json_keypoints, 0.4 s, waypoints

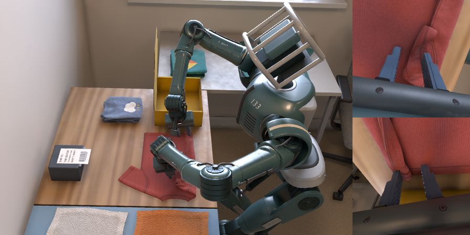R 355 -96 29, -21 -22 -95, 98 -1 -21, 32. L 389 130 30, -27 -25 -93, -96 1 27, 36. Base. Camera 432 1168 1220, -3 -75 -66, -100 1 3
{"right": {"points": [380.4, -69.3, 143.3, 329.7, -95.5, 34.6, 380.8, -96.3, 23.5]}, "left": {"points": [421.2, 160.2, 141.8, 362.2, 130.5, 37.8, 415.8, 129.7, 22.5]}, "base": [0.0, 0.0, 0.000]}

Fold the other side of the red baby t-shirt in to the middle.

{"right": {"points": [379.6, -70.5, 141.1, 352.0, -95.4, 24.0, 404.3, -96.6, 23.6]}, "left": {"points": [421.8, 161.7, 142.3, 394.7, 130.7, 26.2, 450.5, 130.1, 26.7]}, "base": [-0.2, 0.0, 0.000]}
